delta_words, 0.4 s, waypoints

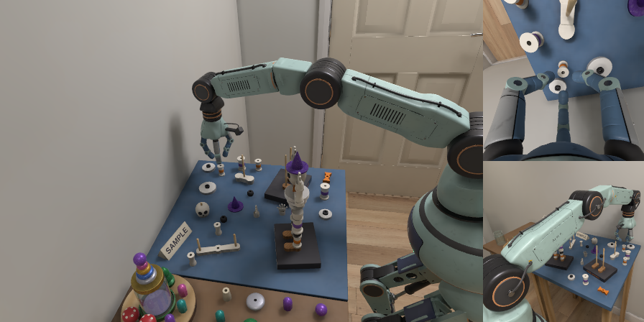R -135 669 958, 0 100 0, -82 0 -58, 33, tips 0 -25 147, 22 12 146, -22 12 147. Base. Camera 1549, -5 59 81, 100 8 0

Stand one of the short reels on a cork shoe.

R right 1 down 45 open 1t500500500i501500500m500500500 B500500500
